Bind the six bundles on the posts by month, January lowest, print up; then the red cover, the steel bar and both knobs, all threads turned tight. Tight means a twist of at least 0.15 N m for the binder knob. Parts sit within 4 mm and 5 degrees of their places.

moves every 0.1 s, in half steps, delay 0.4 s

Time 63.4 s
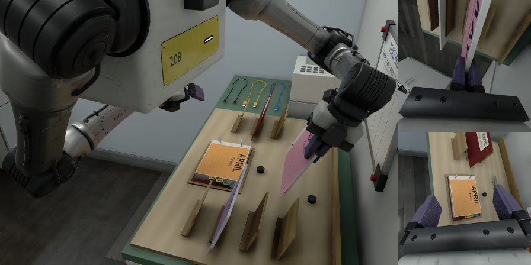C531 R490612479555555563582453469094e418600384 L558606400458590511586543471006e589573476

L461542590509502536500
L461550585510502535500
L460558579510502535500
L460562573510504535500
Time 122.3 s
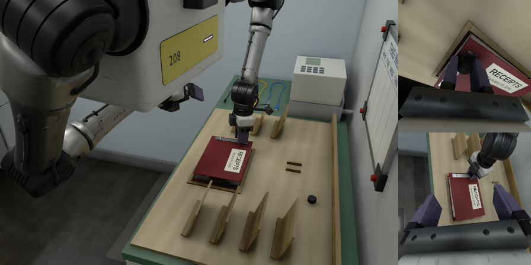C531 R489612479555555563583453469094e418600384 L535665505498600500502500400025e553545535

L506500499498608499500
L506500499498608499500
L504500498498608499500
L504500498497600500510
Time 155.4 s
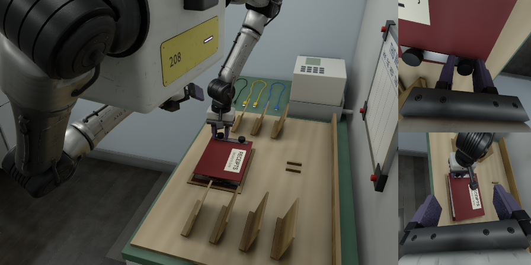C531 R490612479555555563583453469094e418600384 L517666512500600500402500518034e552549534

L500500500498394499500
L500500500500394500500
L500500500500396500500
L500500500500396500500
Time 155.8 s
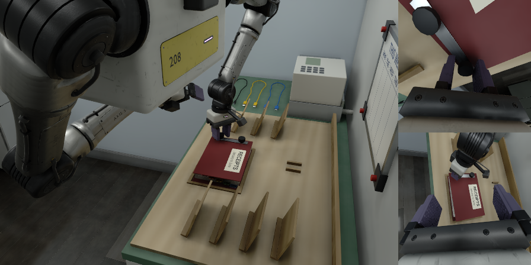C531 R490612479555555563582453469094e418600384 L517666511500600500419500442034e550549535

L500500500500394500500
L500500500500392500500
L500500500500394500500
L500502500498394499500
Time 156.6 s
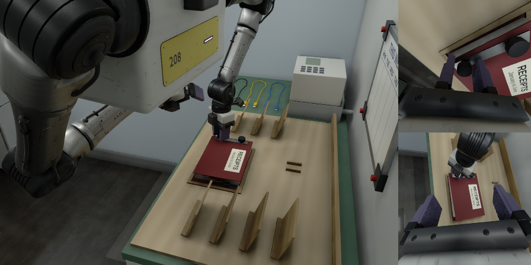C531 R490612479555555563583453469094e418600384 L517666512500600500561500421034e546548537

L500500500500394500500e493500502
L500500500500392500500
L501500498500394500500
L498500499500394500500
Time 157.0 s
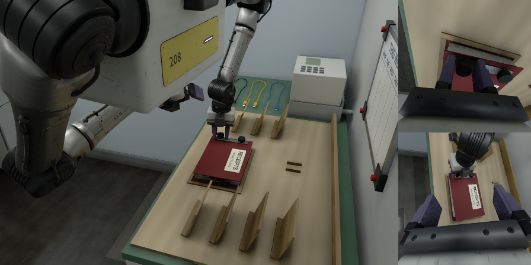C531 R490612479555555563583453469094e418600384 L517666511500600500598500479034e544547538

L500500500500394500500
L500500500500394500500
L500500500498396499500e492498504
L499500502498394499500
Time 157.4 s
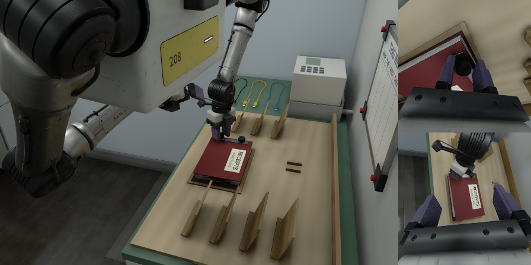C531 R490612479555555563582453469094e418600384 L517666512500600500583500556034e542547539

L502500501500394500482
L499500502499394502500
L500500500500402500500
L500500500500438500500
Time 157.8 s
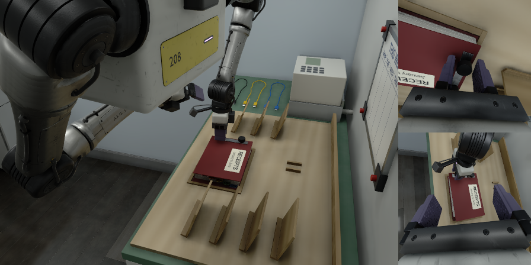C531 R490612479555555563583453469094e418600384 L517666511500600500508500600034e540547540

hold
hold
hold
hold
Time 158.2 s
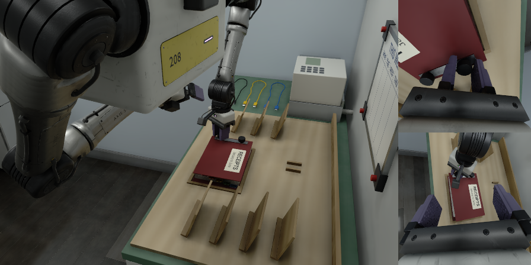C531 R490612479555555563583453469094e418600384 L517666511500600500435500576025e536546541

hold
L500500500500546500500
L500500500500592500500
L500500500500608500500
L500500500500610500500
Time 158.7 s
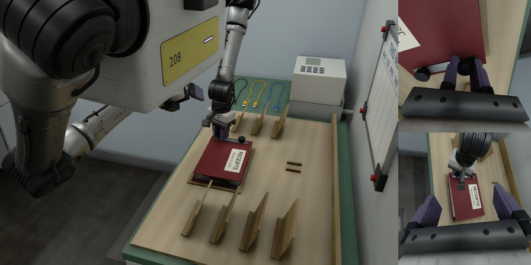C531 R490612479555555563582453469094e418600384 L517666512500600500428500570025e535546542

L499500502500610500500
L499500502500608500500
L499500502500608500500
L500500503501610498500
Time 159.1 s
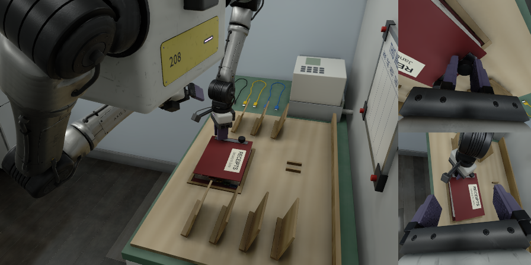C531 R490612479555555563582453469094e418600384 L517666511500600500485500599025e538546541

L500500503501610498500
L500500503501610498500
L502500504501610498500
L502500504501608498500
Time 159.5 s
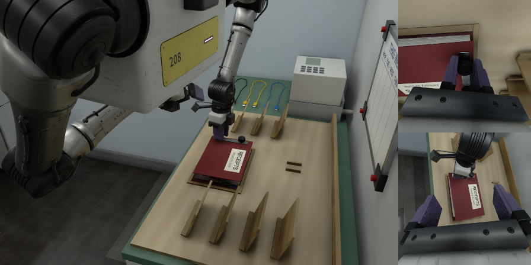C531 R490612479555555563582453469094e418600384 L517666511500600500554500584025e542547539

L502500504501608498500
L502500504501610498500
L503500505501610498500
L503500505501610498500
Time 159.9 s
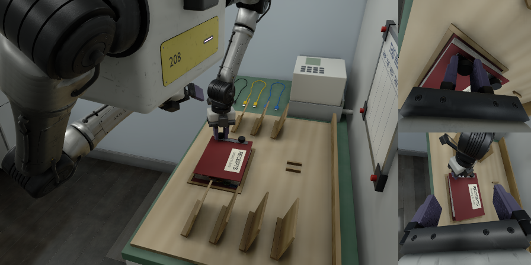C531 R490612479555555563583453469094e418600384 L517666511500600500600500506025e544547538

L505500504501608498500
L505500504500610497500
L505500504500610497500
L506500502501608498500
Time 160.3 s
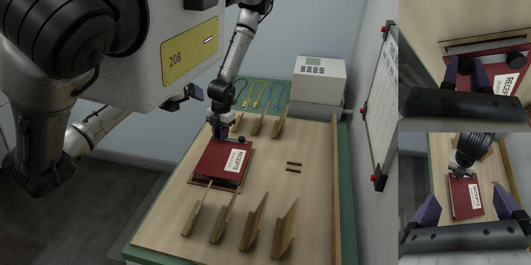C531 R490612479555555563583453469094e418600384 L517666511500600500572500430025e546548538

L506500502500608500500
L504500501500610500500e514502493
L504500501501610498500
L504500501498610499500
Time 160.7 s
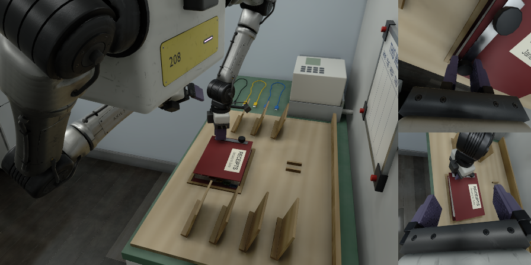C531 R490612479555555563583453469094e418600384 L517666511500600500497500400025e548548537

L506500499500608500500
L504500498501610498500
L504500498500610500500
L503500500500608500500
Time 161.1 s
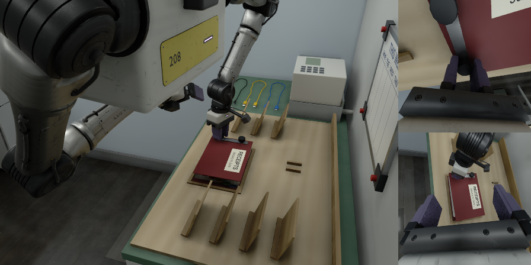C531 R490612479555555563583453469094e418600384 L517666512500600500424500435025e550549535

L501500498498610499500
L501500498500602500510
L501500498500564500500
hold
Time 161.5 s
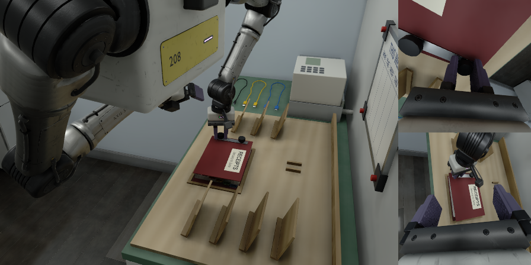C531 R490612479555555563583453469094e418600384 L517666512500600500401500511025e552549535

hold
hold
hold
L500500500500492500500
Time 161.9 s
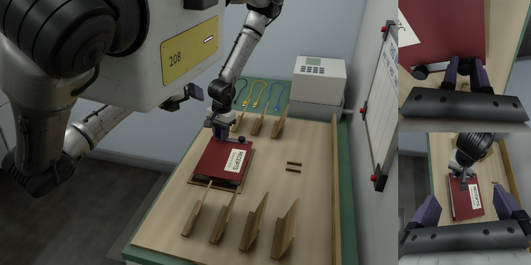C531 R490612479555555563583453469094e418600384 L517666512500600500424500565027e553550534

L500500500500454500500
L499500502500414500500
L499500502500394500500
L500500500498390499500
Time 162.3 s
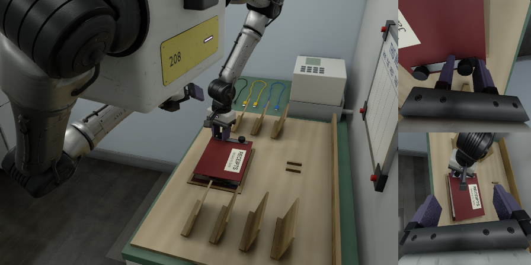C531 R490612479555555563583453469094e418600384 L517666511500600500424500565035e553550534

L501500498498390499500
L500500500500392500500
L500500500500390500500
L500500500500390500500
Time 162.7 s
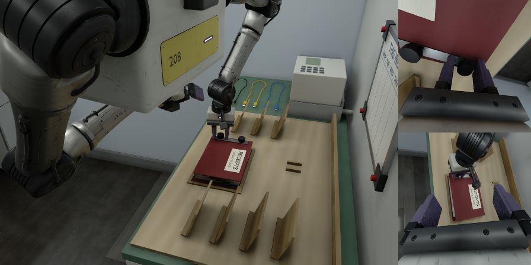C531 R490612479555555563583453469094e418600384 L517666512500600500400500506035e552549535

L500500500500390500500
L500500500500392500500
L500500500500390500500e500500500
L500500500500390500500
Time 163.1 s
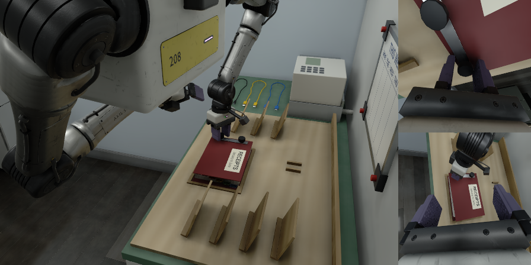C531 R490612479555555563582453469094e418600384 L517666511500600500421500438035e550549536

L501500498498392499500
L499500502500392500500
L500500500500390500500
L501500498500390500500
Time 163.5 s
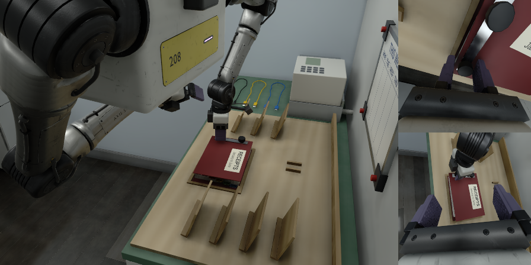C531 R490612479555555563583453469094e418600384 L517666512500600500503500400035e548549536

L500500500498390499500
L499500502498390499500
L499500502499392502500
L500500500499392502500
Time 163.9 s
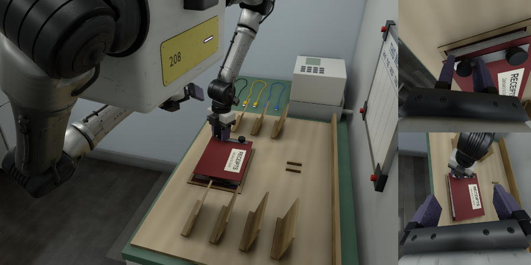C531 R490612479555555563582453469094e418600384 L517666511500600500576500435035e547548537

L501500498500392500500
L498500499500390500500
L500500500500390500500
L500500500500390500500
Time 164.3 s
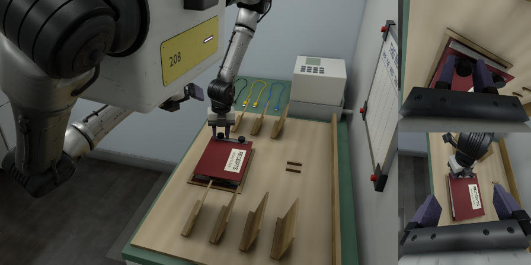C531 R490612479555555563583453469094e418600384 L517666512500600500599500511035e545548538

L500500500500390500500
L500500500500392500500
L500500500498392499500e489498504
L500500500498392499481
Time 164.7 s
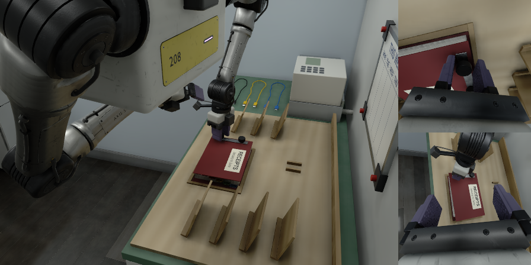C531 R490612479555555563583453469094e418600384 L517666512500600500559500581035e542547539

L500500500500392500500
L499500502500398500500
L500500500500436500500
L500500500500478500500
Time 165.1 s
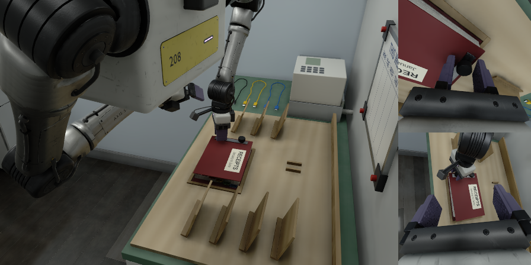C531 R490612479555555563583453469094e418600384 L517666511501600500480500598035e539547540

hold
hold
hold
hold
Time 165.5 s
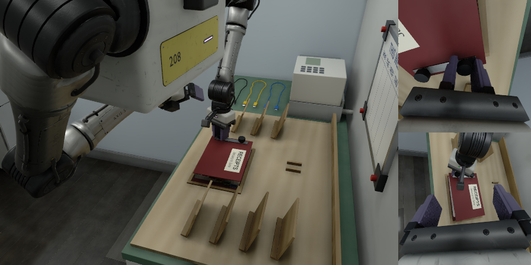C531 R490612479555555563583453469094e418600384 L517666512500600500429500570025e535546542

L500500500500546500500
L500500500500592500500
L500500500500608500500
L500500500500610500500
L500500500500610500500
L499500502500608500500
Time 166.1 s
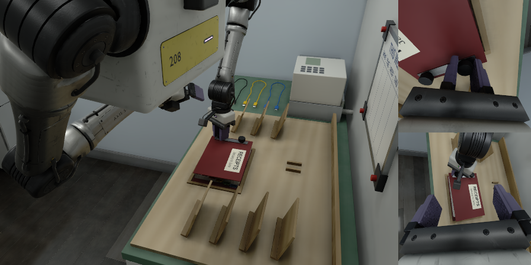C531 R490612479555555563582453469094e418600384 L517666511500600500447500585025e536546541

L499500502500608500500
L500500503500608500500
L500500503500610500500
L500500503501610498500
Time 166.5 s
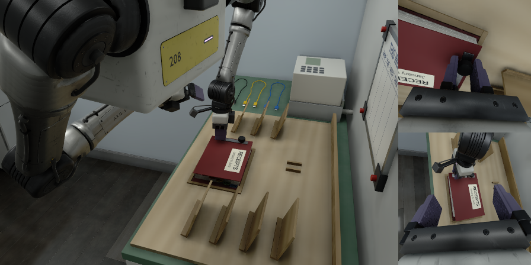C531 R490612479555555563582453469094e418600384 L517666511500600500527500596025e540547540

L500500503501610498500
L502500504501610498500
L502500504501610498500
L502500504501610498500
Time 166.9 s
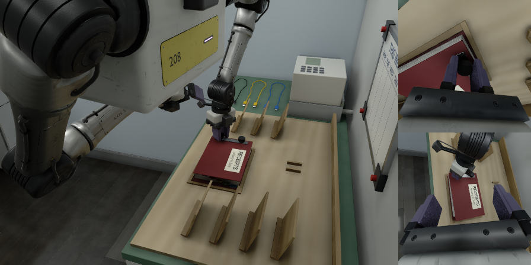C531 R490612479555555563582453469094e418600384 L517666511500600499584500555025e543547539

L502500504501610498500
L503500503501610498500
L505500504501610498500
L505500504500610497500
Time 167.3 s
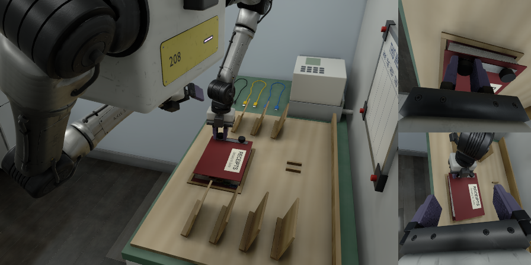C531 R490612479555555563583453469094e418600384 L517666511500600499597500475025e545548538

L505500504500610497500
L504500501501608498500
L504500501501608498500
L504500501501610498500
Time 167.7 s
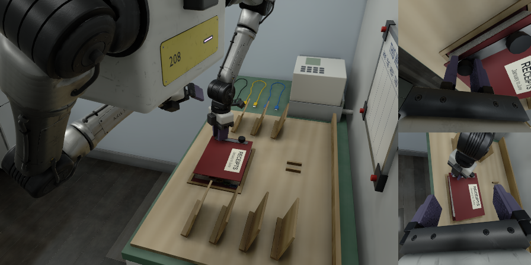C531 R490612479555555563583453469094e418600384 L517666511500600500547500412025e547548537

L504500501500610500500
L504500501500610500500e515504492
L503500500501610498500
L503500500501610498500
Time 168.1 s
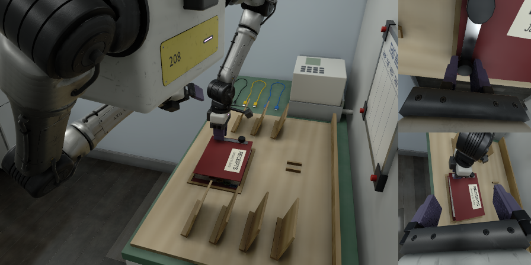C531 R490612479555555563583453469094e418600384 L517666511500600500458500409025e548549536

L503500500500608500500
L503500500500610500500
L501500498500610500500
L501500498500602500510
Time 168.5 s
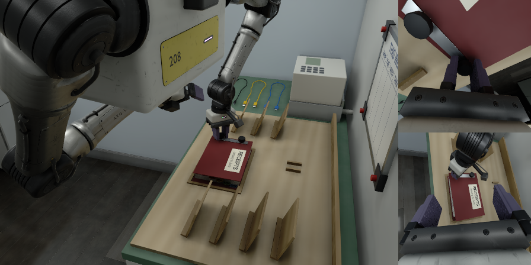C531 R490612479555555563582453469094e418600384 L517666512500600500404500471025e551550535

L501500498500562500509
L500500500500522500500
hold
hold
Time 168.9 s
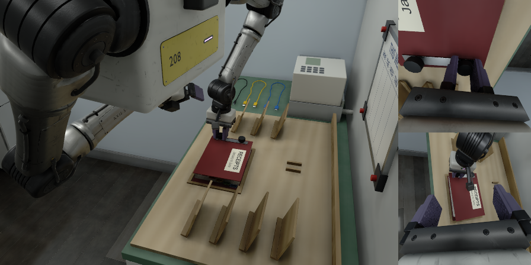C531 R490612479555555563582453469094e418600384 L517666512500600500414500550025e553550534

hold
L500500500500492500500
L501500498500454500500
L500500500500412500500
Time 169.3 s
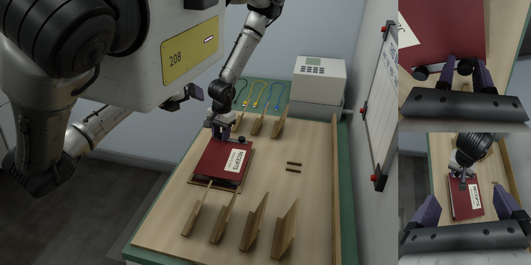C531 R490612479555555563582453469094e418600384 L517666512500600500424500565034e553550533

L500500500498394499500
L500500500498390499500
L500500500500390500500
L500500500500390500500
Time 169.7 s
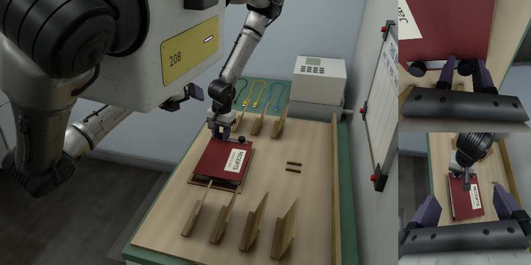C531 R490612479555555563582453469094e418600384 L517666511500600500411500546034e553550534

L500498500500392500500
L500498500500390500500
L500500500500390500500
L500502500498392499500
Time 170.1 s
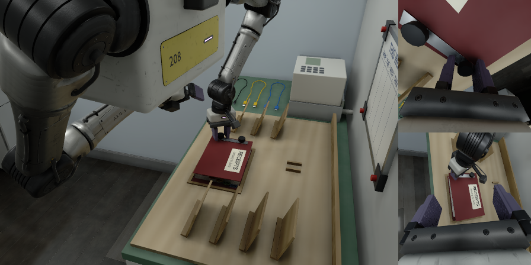C531 R490612479555555563583453469094e418600384 L517667511500600500406500465034e551550535

L500500500498392499500
L500500500500390500500
L500500500500390500500
L500500500499392502500
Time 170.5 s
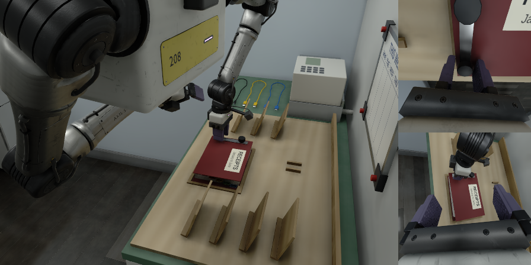C531 R490612479555555563583453469094e418600384 L517666511500600500462500407034e549549536

L500500500499392502500e499498502
L502500501500390500500
L501500498500390500500
L497500500500390500500
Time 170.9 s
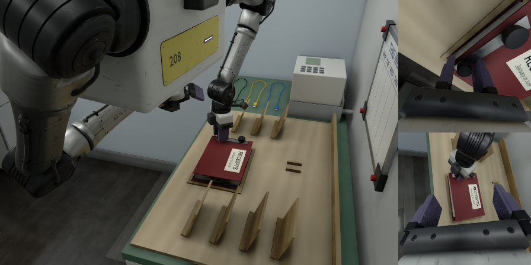C531 R490612479555555563583453469094e418600384 L517666511501600500543500410034e547549537

L500500500500390500500
L500500500500390500500
L500500500500392500500
L500500500500392500500
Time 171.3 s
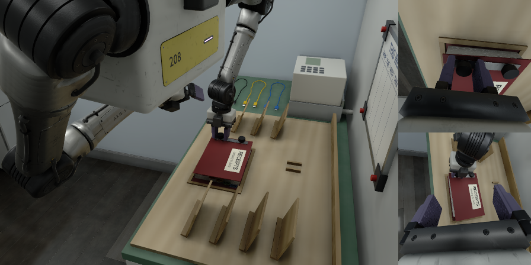C531 R490612479555555563583453469094e418600384 L517666511500600500596500470034e546548537

L500500500500390500500
L500500500500390500500
L498500499498392499500
L500500500498392499500
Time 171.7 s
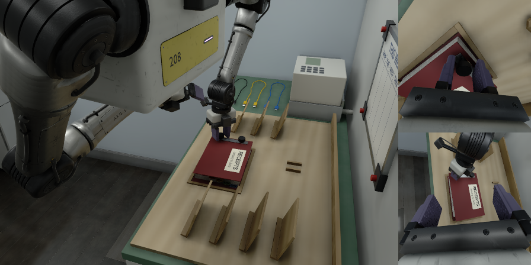C531 R490612479555555563583453469094e418600384 L517666512500600500587500550034e543548539

L500500500500390500500e489498504
L502500501500390500482
L501500498500390500500
L497500500500398500500
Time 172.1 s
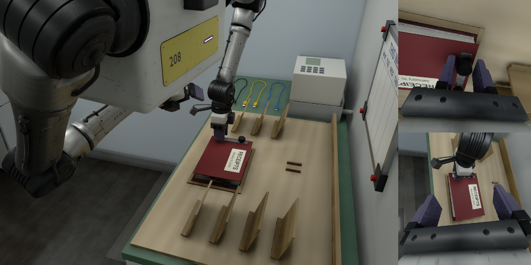C531 R490612479555555563583453469094e418600384 L517666511501600500531500595034e540547540

L500500500498436499500
hold
L500500500500498500500
hold
